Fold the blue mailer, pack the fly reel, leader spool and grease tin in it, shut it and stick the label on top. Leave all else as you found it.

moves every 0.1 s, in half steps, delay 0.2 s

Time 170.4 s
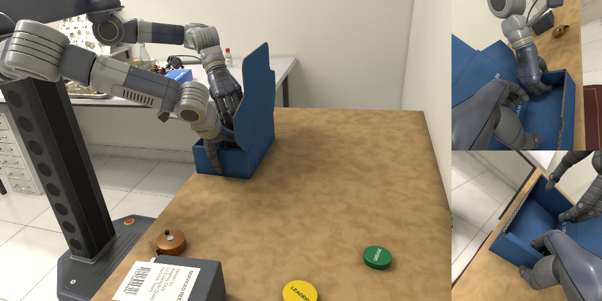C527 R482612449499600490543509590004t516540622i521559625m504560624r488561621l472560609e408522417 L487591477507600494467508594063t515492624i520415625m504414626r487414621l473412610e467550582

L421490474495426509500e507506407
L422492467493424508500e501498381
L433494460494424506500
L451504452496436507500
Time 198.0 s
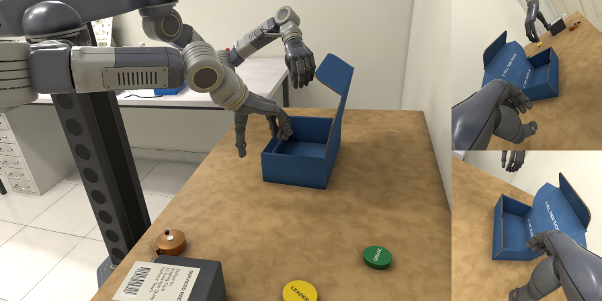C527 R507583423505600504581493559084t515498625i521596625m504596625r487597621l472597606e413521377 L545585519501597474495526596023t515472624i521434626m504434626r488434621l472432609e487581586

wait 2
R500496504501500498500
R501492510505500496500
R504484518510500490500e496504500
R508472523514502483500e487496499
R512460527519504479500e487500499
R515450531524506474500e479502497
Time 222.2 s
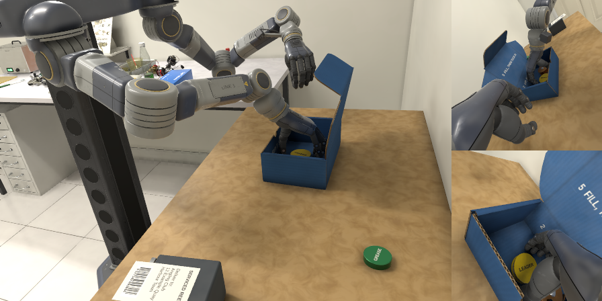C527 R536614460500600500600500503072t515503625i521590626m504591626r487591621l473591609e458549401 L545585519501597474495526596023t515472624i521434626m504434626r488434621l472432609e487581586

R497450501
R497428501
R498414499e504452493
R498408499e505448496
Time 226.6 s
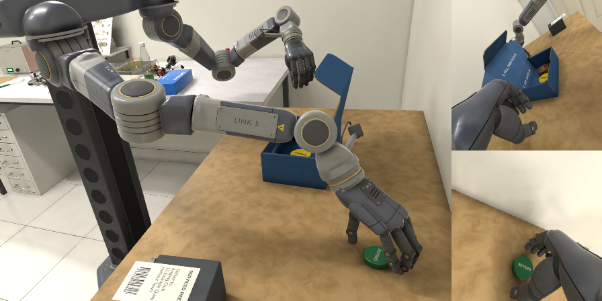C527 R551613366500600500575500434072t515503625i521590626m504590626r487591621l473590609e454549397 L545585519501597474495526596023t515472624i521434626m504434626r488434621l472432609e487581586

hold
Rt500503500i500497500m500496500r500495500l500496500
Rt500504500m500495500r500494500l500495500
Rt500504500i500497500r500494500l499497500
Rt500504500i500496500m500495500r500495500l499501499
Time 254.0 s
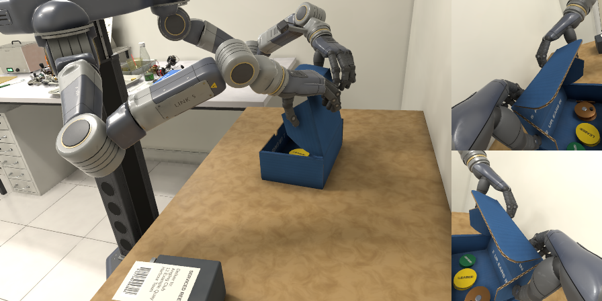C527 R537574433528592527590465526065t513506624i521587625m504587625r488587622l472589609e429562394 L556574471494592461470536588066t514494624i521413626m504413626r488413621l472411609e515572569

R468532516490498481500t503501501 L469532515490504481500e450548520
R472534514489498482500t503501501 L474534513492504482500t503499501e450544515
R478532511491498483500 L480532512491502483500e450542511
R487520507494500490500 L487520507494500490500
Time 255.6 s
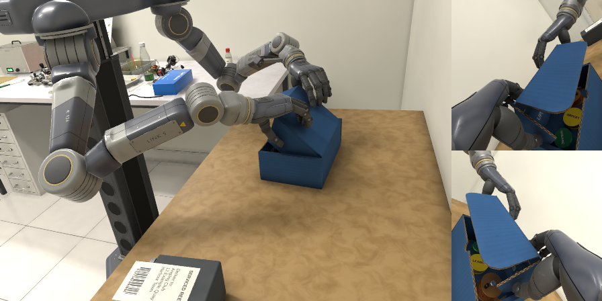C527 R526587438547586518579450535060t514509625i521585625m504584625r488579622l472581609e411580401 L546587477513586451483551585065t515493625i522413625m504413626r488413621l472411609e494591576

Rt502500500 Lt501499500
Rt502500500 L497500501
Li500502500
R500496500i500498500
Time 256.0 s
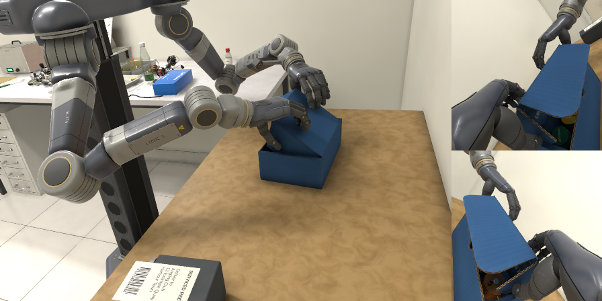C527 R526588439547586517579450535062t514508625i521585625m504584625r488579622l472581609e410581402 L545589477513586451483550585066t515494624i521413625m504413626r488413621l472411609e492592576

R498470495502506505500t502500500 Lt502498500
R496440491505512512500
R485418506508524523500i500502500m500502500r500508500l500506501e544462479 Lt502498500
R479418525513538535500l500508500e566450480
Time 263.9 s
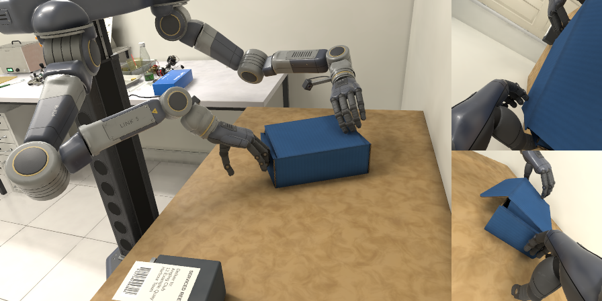C527 R499608437516599497599485504065t515506624i521587626m505586625r488587622l472589609e400573396 L567598456518581444542545579065t513493624i521413625m504414625r488413621l472411609e514576551

R513500466500478500500e500444475 L477500528500476500500
R517500466500476500500 L474500529500476500500t503499500
R520500465500476500500 L473500528500474500500
R522498464501476498500 L472500525500474500500e458530534
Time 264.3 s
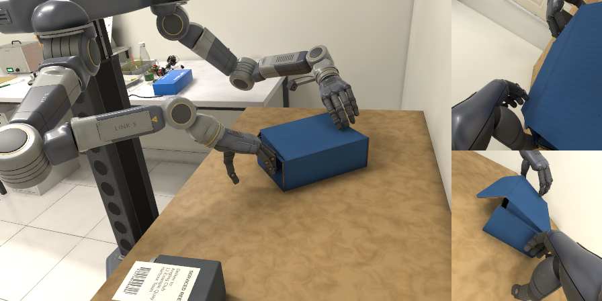C527 R501608430516599499597484519065t515506624i521587626m504587625r488587622l472589609e398561390 L564598461526581447529545584065t514494624i521413626m504414625r488413621l472411609e507584561

R525498468501474498500m500501501 L470500524500474500500t503499501
R528498470500474500500 L468500523500474500500
R528498475500476500500 L468500521502474501500
R529498477500476500500m500501500 L467500518502476501500i500502499
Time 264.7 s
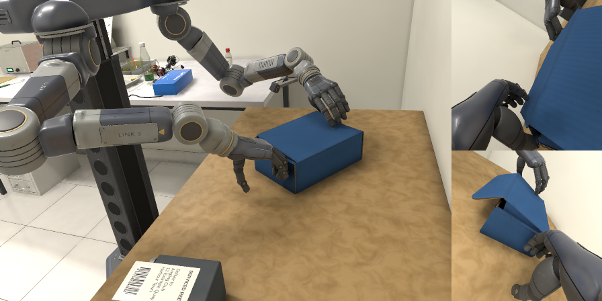C527 R507608422516599503591484539065t515506624i521587626m504587626r488587622l472589609e401552387 L558597468537581454510545588066t515494624i521413626m504414625r488413621l472411609e497591568

R528500479500476500500 L467500518500476500500t502498500
R529500482500476500500m500502499 L468500516500476500500t502497500
R528500486500476500500e547506506 L470500513500476500500
R527500488500478500500 L471500511500478500500
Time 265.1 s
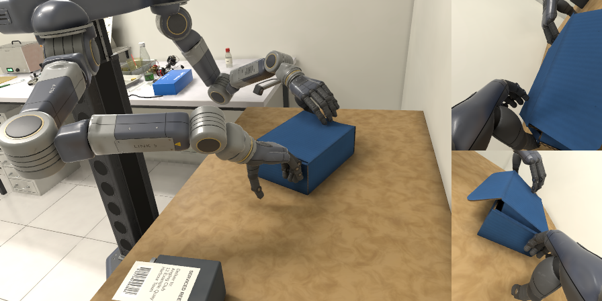C527 R514608416516599506583483554065t515506624i521587626m504587626r488587622l472589609e408555388 L552597472545581462494546589065t515494625i521414625m504414625r488413621l472411609e485598569

R526498490498480499500 L472500509502480501500
R525498493498484499500 L474502509502482501500t502496500i501501501
R521498496499486502500m501502500 L476500505500486500500
R512500500499490502500 L485500503500492500500i501501501
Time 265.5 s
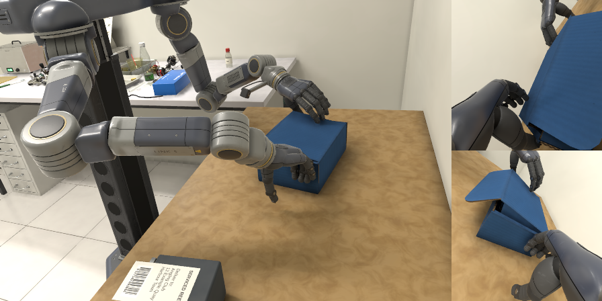C527 R520608413515598509573483566065t515506624i521587626m504586625r488587622l472589609e417557389 L547597475551581470480545587066t515494625i521414625m504414625r488413621l472411609e474603565

Lt501496500
Rm501503500
hold
R500498500 Lt501495500
R512494484 L501496503501500503500
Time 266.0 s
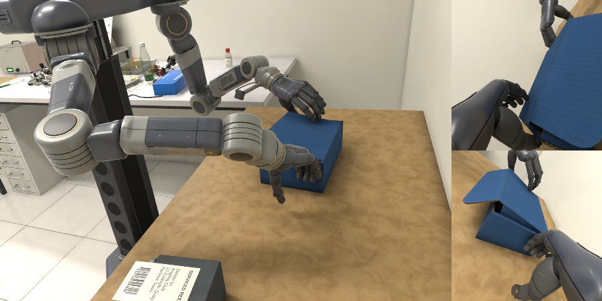C527 R522608412514598510570483570065t515506624i521587626m504586625r488587622l472589609e423557391 L545597476552581472475546585065t515494624i521414626m504414625r488413621l472411609e468605563

R527490465497498498500 L503490506502500505500
R552490465496492495500m500501500 L508482509502500508500i500500499
R570490478495486493500m499498500e589480530 L508478509501500510500
R572490495493482492500 L508476509501502510500t499502500
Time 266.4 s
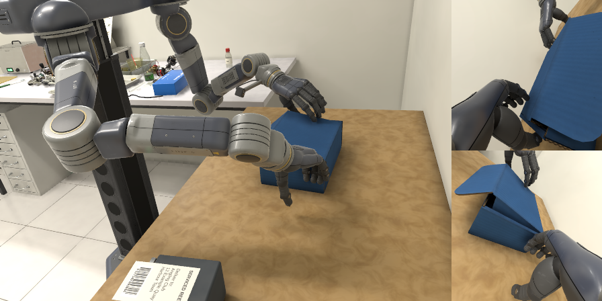C527 R527606407515598509568483571066t515506624i521587626m505589625r488587622l472589609e426556391 L545596476550582473474544586062t516490624i522414626m504414625r488413621l472411609e470605563

R563490503492484491500 L507474508501502510500t499503500
R536496506494490494500 L502482504501500507500t499503500
hold
hold
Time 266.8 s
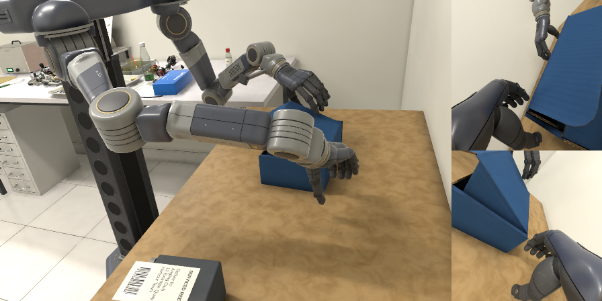C527 R542605406520598507558482579065t515507624i521587626m504587625r488587622l472589609e444552399 L547591478544586473471541586063t515492624i522414625m504414625r488413621l472411609e479601565

R519496522497490494500 L501488503502500505500
R544494548493482489500 L506476506501500510500
R556494568491478488500 L509474508501500510500
R552496575491478488500 L506476506501500510500
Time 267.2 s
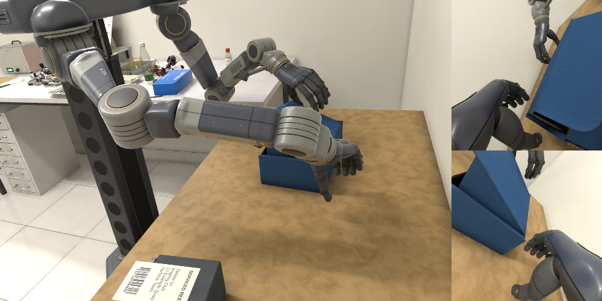C527 R545604409523597507553482583065t515506624i521587626m504587625r488587622l472589609e448552401 L547589478541588474470540587064t515492624i522414625m504414625r488413621l472411609e482600565

R543494579491478488500 L502476504501500510500
R533496576493482489500 L502478504501500507500
R514500568496488491500e514502515 L499488502500500504500
R497506558498492495500
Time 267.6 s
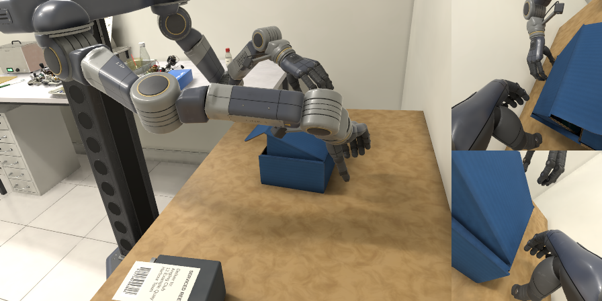C527 R557603425530595505537484591065t515506624i521587626m504587625r488587622l472589609e460551411 L548584479534591475467537587064t515492624i522414625m504414625r488413621l472411609e491596566

R492504535 L498498499
hold
hold
hold
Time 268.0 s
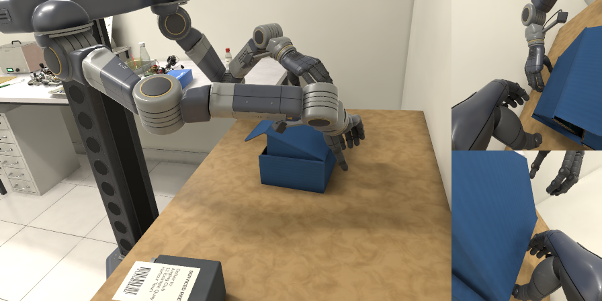C527 R558604435533594505532484593065t515506624i521587626m504587625r488587622l472589609e460552412 L549583479533591475466536587064t515492624i522414625m504414625r488413621l472411609e492595565

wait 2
R495498502
hold
R496498500
hold
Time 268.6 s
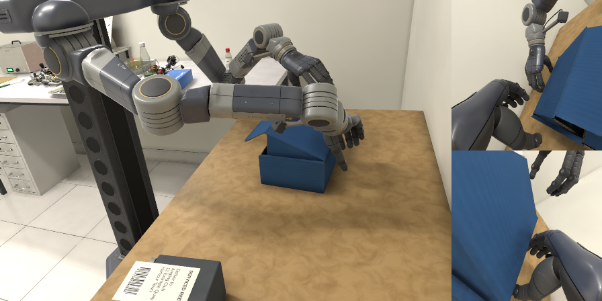C527 R558604435533594505532484593065t515506624i521587626m504587625r488587622l472589609e460552412 L549583479533591475466536587064t515492624i522414625m504414625r488413621l472411609e493595565

hold
L488490525484520505500
L477482549466538508500
L474480559455546511500
L470484549452550512500
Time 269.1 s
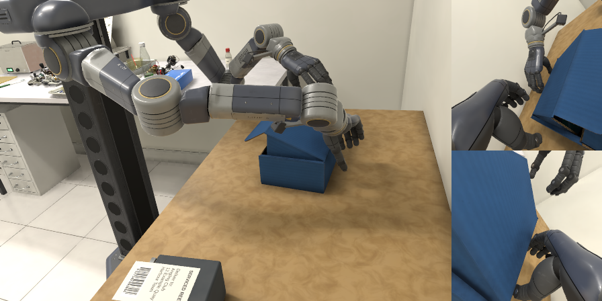C527 R558604435533594505532484593065t515506624i521587626m504587625r488587622l472589609e459552412 L548583480530590469471539587064t515492624i521414625m504414625r488413621l472411609e491595567

L468492537450554511500
L466500524447556512500
L464508512447554512500
L463514500449552513500
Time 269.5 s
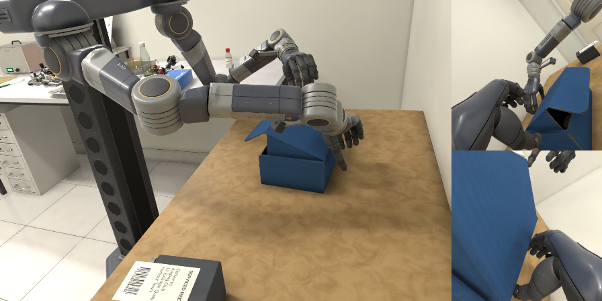C527 R557604435533594505532484593065t515506624i521587626m504587625r488587622l472589609e460552412 L540579489505575434497566575064t515492624i521414625m504414625r488413621l472411609e482599570

L463520488452550512500
L464524478458542509500
L469524466476526505500
L473520459
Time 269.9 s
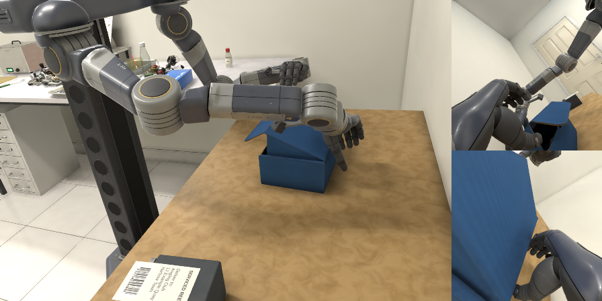C527 R558604435533594505532484593065t515506624i521587626m504587625r488587622l472589609e460552412 L531581489469544416513590542064t515492624i521414625m504414625r488413621l472411609e484599566

L478514462
L483508470
L491490483
L501472494
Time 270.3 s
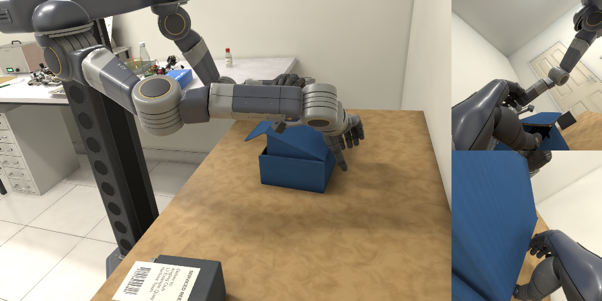C527 R558604435533594505532484593065t515506624i521587626m504587625r488587622l472589609e459552412 L526586481458534416515594531064t515492624i521414625m504414625r488413621l472411609e485599562

L505462498e518492505
L506458497e519490506
L510454494e524486502
L514452492
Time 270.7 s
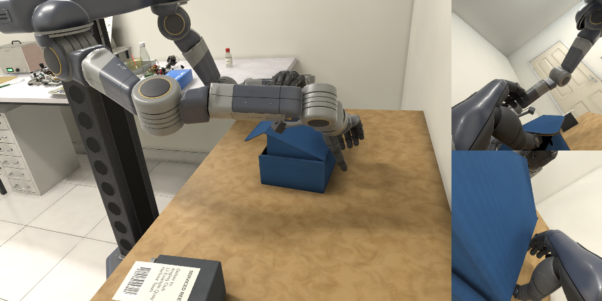C527 R558604435533594505532484593065t515506624i521587626m504587625r488587622l472589609e460552412 L525581478458535416515594531064t515493624i521414625m504414625r488413621l472411609e487599561

L516456493
L516462493
L512474495
L505488498
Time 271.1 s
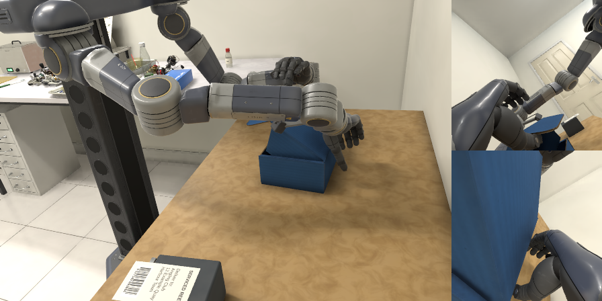C527 R558604435533594505532484593065t515506624i521587626m504587625r488587622l472589609e460552412 L529572477458535416515594531064t515493624i521414625m504414625r488413621l472411609e492596561

L502498504
L503500511
L507500520
L511498529
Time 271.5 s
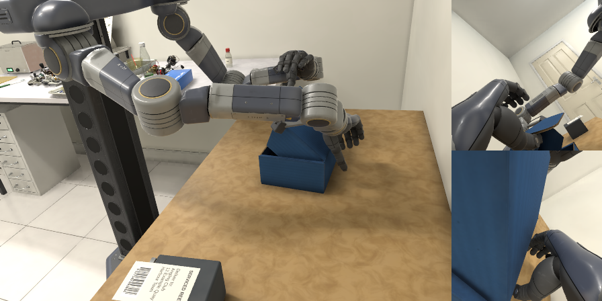C527 R558604435533594505532484593065t515506624i521587626m504587625r488587622l472589609e459552412 L531568476458535416515594531064t515493624i521414625m504414625r488413621l472411609e494594561

L514494533
L514490533
L507492520
hold
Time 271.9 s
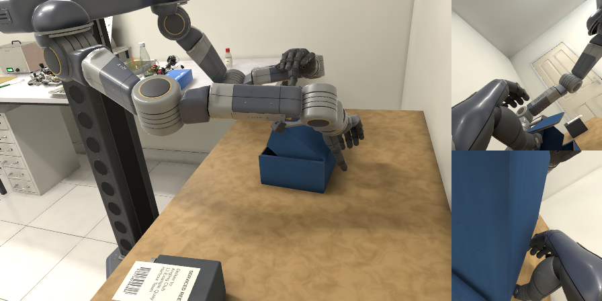C527 R558604435533594505532484593065t515506624i521587626m504587625r488587622l472589609e459552412 L533568481459535416515594531064t515493624i521414625m504414625r488413621l472411609e495594563

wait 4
L498498499
hold
hold
hold
L499474497520486509500
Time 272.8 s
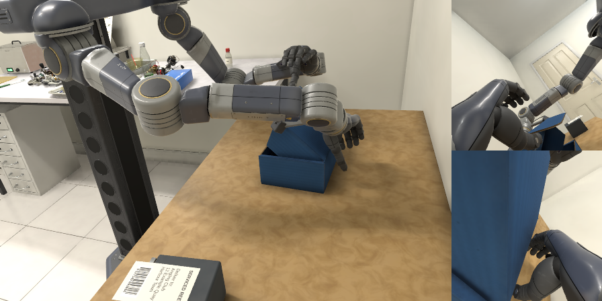C527 R558604435533594505532484593065t515506624i521587626m504587625r488587622l472589609e459552412 L535567484458535416515594531064t515493624i521414625m504414625r488413621l472411609e496593563

L499452493541472516500e494496538
L497454489551464520500
L495468484554462522500
L492480470558460524500
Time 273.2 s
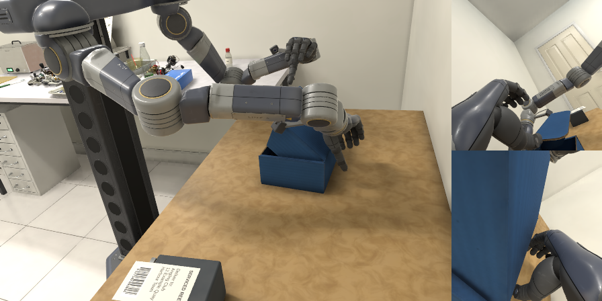C527 R558604435533594505532484593065t515506624i521587626m504587625r488587622l472589609e459552412 L535562483466548419503586550064t515493624i521414625m504414625r488413621l472411609e495593567

L489486459560458525500
L485490450562458524500
L482494442562458524500
L481502436560456525500
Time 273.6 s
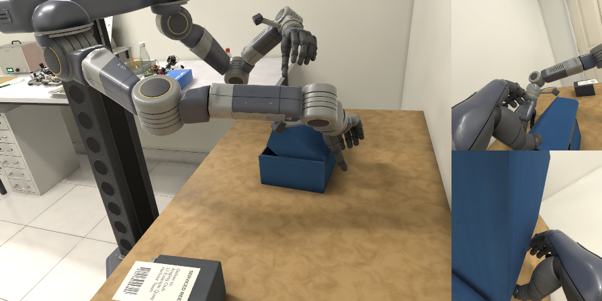C527 R558604435533594505532484593065t515506624i521587626m504587625r488587622l472589609e460552412 L534559477477576439470554578064t515493624i521414625m504414625r488413621l472411609e500586575

L483512433560456525500
L484526436558458524500
L486538444554460522500
L490548465540472514500e522450429
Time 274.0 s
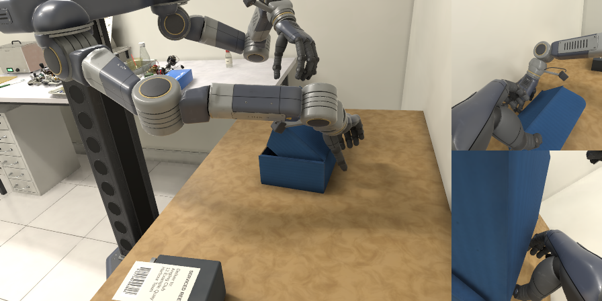C527 R558604435533594505532484593065t515506624i521587626m504587625r488587622l472589609e460552412 L531561466477592467442514580064t515493624i521414625m504414625r488413621l472411609e520563568

L494552485523484508500e505484466
L498540499510492503500
L496522502
L497508501500500500500
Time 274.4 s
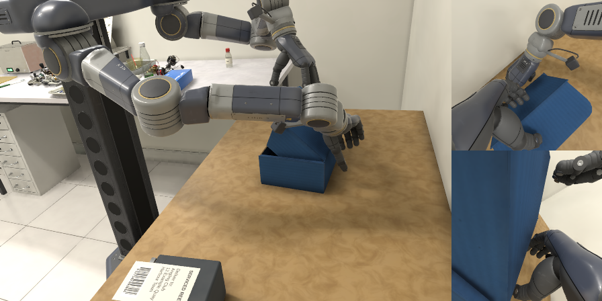C527 R558604435533594505532484593065t515506624i521587626m504587625r488587622l472589609e459552412 L529572458470595491426483565064t515493624i521414625m504414625r488413621l472411609e526551553

hold
hold
hold
R497498501500498500500 L497506501498500499500
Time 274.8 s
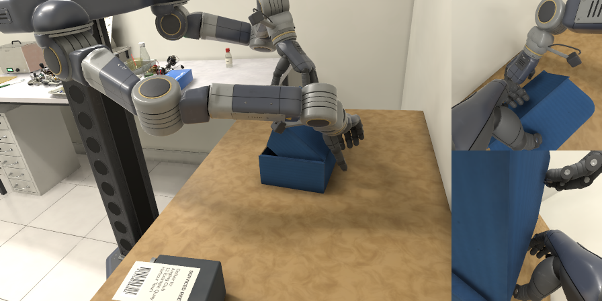C527 R558604435533594505532484593065t515506624i521587626m504587625r488587622l472589609e459552412 L529574459470595492426482565064t515493624i521414625m504414625r488413621l472411609e525552553

L496512500498500496500
L497514501495500488500
R497498501 L497514501492500482500
L497516501490500481500
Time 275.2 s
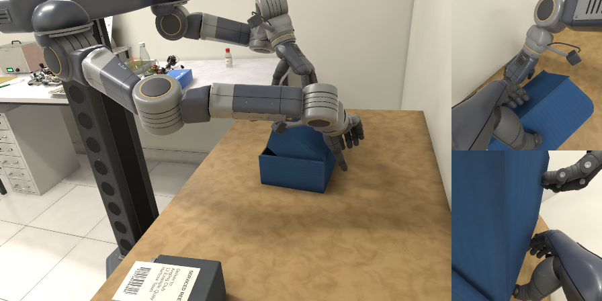C527 R558604435533594505531484594065t515506624i521587626m504587625r488587622l472589609e460552412 L529576458472596490425485565065t515493624i521414625m504414625r488413621l472411609e525553553

L500516500490500481500
L503514499493500484500
L505512496494500490500
L504508498
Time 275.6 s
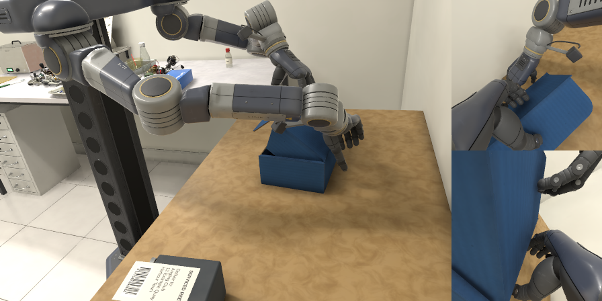C527 R557604435533594505531484594065t515506624i521587626m504587625r488587622l472589609e460552412 L530579458486598484424500565066t515494624i521414625m504414625r488413621l472411609e523557557

Lt499498500
Lt499497500
hold
L497500501499500497500t499499500i500506500m500504500r500504500l500504500
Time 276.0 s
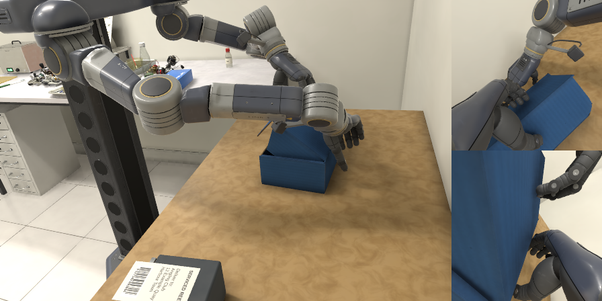C527 R558604435533594505531484594065t515506624i521587626m504587625r488587622l472589609e460552412 L531581457489598482425503565066t516495624i521414625m504414625r488413621l472411609e523559558

L500504500495500488500m500505500r500505500l500505500
L501510503490500481500i500506500m500505500r500505500l500505500
Ri499500500 L498512503488500477500i500504500m500505500r500505500l500504500e489522524
L498512503487500474500t499492500m500501500r500505500l500505500e486524524
L493514505484500468500t499490500e477536528
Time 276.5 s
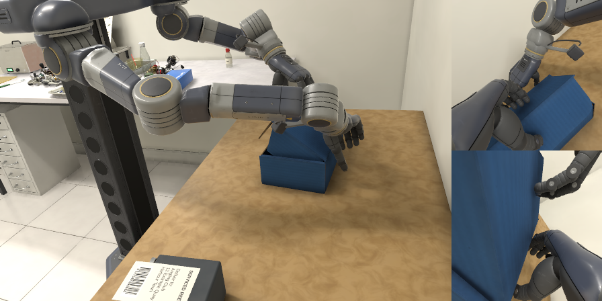C527 R558604435533594505531484594065t515506624i521587626m504587625r488587622l472589609e460552412 L531582457496598479425511565062t516496624i521420625m504418625r488418621l473416609e522561560

L486516508483500465500t499489500i499503500m500500499r500504500l500504500e470546529
Ri501500500 L487510507489500475500t499491500i499503500m500502500r500504500l500504500e478534519
L495502502t500492500i500504500m500503500r500504500l500504500
Lt500493500i500503500m500503500r500504500l500503500
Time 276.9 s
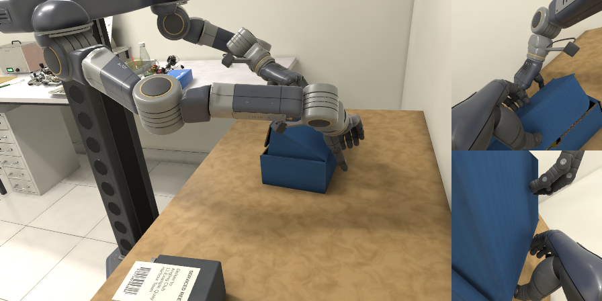C527 R558604435533594505532484594065t515506624i520586626m504587625r488587622l472589609e460552412 L530584458518593468430535563054t516490624i521423625m504420625r488423621l473421609e517569566

Lt500492500i500503500m500503500l500503500
Ri502501500 Lt499497500i500496500m500499500r500495500l500494500
Lt499497499i500494500
Lt499496499
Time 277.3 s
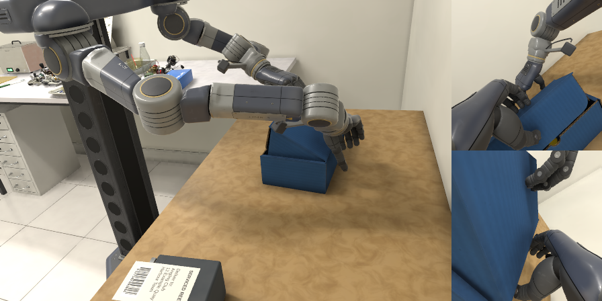C527 R558604435533594505532484593065t515506624i520586626m504587625r488587622l472589609e460552412 L530585458522592466432539562048t515487625i521426625m504423625r488427621l473425609e516570567

L503500499501500503500i500498500
L504500498502502508500t500495500
R496498502498498499500i501501499 L506498497504502509500i500501500
L506498497505500507500t500494500
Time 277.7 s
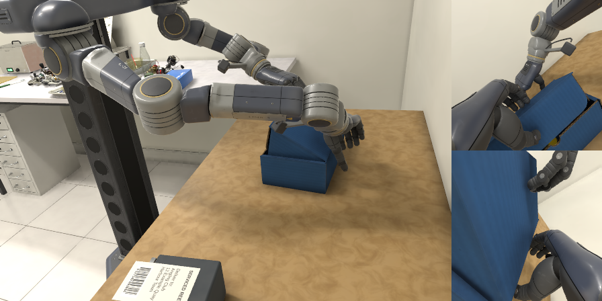C527 R558604435532594505532484593065t515506624i521586626m504587625r488587622l472589609e460552412 L530585458521592466432539562051t515487624i521421625m504422625r488422621l473419609e516570567

Lt499493500
Ri501502500 Lt499493500
Ri501503500
Lt500493500
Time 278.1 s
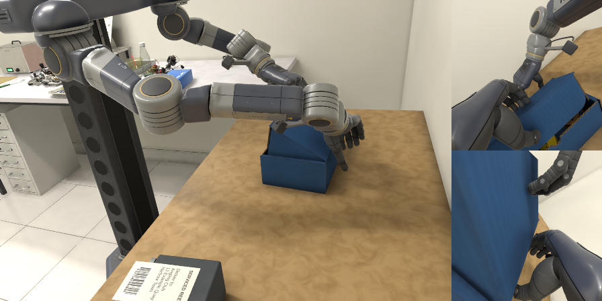C527 R558604434533594505531484594065t515506624i521585625m504587625r488587622l472589609e460552412 L531585458516594469430532564050t515487624i521422625m504421625r488422621l473419609e518568566

hold
Ri501502500 L497506501496500495500
Ri501502501 L494512503493500487500
L487518507491500483500
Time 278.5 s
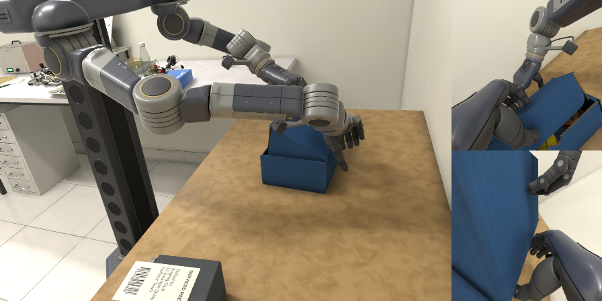C527 R558604434533594505531484594065t515506624i521586625m504587625r488587622l472589609e460552412 L531585458516594469430532564049t515485625i521422625m504421625r488422621l473419609e518568566

L484520507491500483500t500495499
L486516504504498505500e500502496
L490512501519496531500t500497499e529466468
R496500500 L491514500525494542500m500502500e533462461
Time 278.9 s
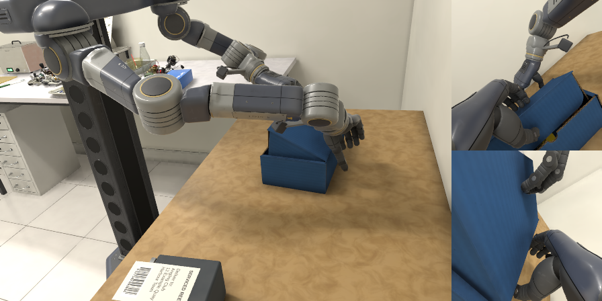C527 R558604435533594505531484594066t515506624i521587626m504587625r488587622l472589609e460552412 L529588459525590464434543561046t515482625i521421625m504421625r488422621l473419609e513574569

L490520501522496538500t500497500e520474468
Ri501500499 L490524501513498521500t500499500
L492528502505500507500m500503500
L492528502t500501500m500504500
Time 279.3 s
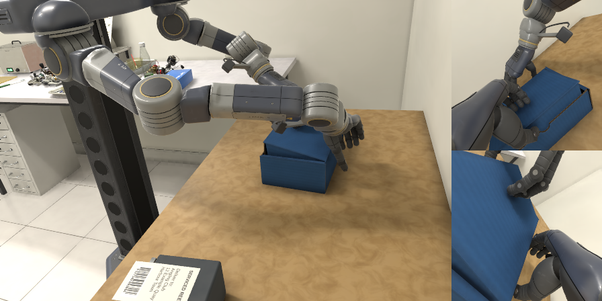C527 R558604435533594505531484594066t515506624i521588626m504587625r488587622l472589609e460552412 L527591460506597477425520563046t515482624i521422625m504420625r488422621l473419609e518568563

L494530503
R499500502 Lt500502500m500506502
Ri500500501 L495528502t500502500r499499501
Lt500502500m499507502
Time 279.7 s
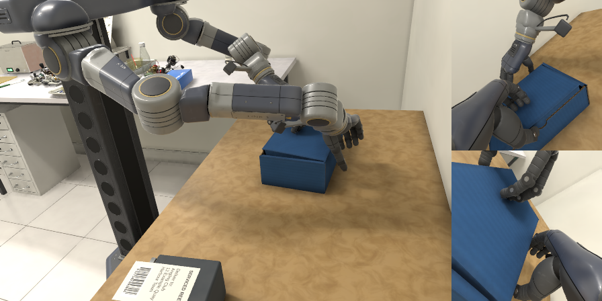C527 R557604435533594505531484594065t515506624i521587625m504587625r488587622l472589609e460552412 L526594460502598479424516563047t515482624i521422625m504419624r488422621l473419609e517570563

Lm499507503
L494526503
Ri501499499 L494518503503500506500m500508503
L495508502502500504500
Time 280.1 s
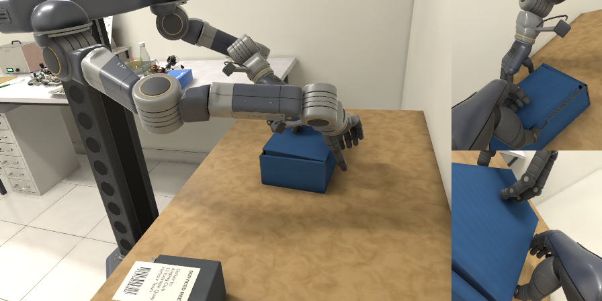C527 R557604435533594505531484594065t515506624i521587626m504587625r488587622l472589609e460552413 L526594460504598478424517563049t515484624i521422625m504419624r488422621l473419609e517570563

L497502501502500504500
L496500500m500508500
L497510494511500525500e513482477
L499524486523498545500e521470455
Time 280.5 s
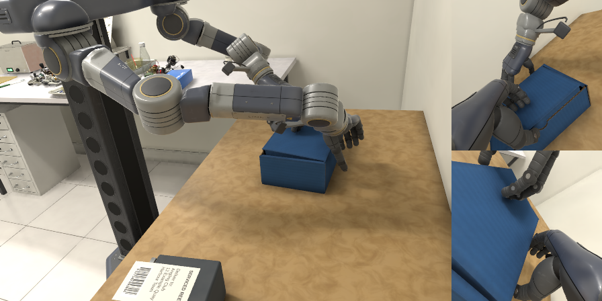C527 R557604435533594505531484594065t515506624i521586625m504587625r488587622l472589609e460552413 L526593460504598478424517563048t515484624i521422625m504421627r487421622l473419609e517570563

L495536484528500552500
Ri499501501 L488546484525500549500m501503502
L487550486517502535500m501500503
L489554487510504524500m501497504r501498502
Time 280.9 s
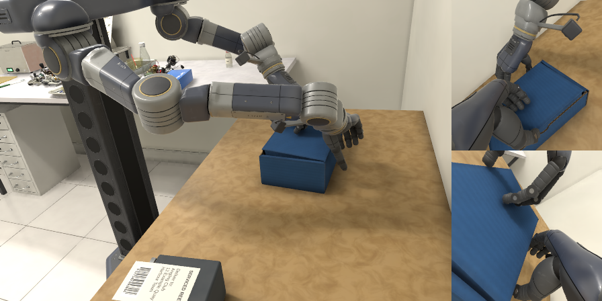C527 R557604435533594505531484594065t515506624i522586625m504587625r488587622l472589609e460552412 L528592458483598489422494562046t515485624i521422625m503427623r487422621l473419609e521564556

L486554492i500498501m501492505
L482550495r501492503
L479542497505502512500i501493502m501484506r500490504
L479530497502502508500i501492502m501481506r500488504
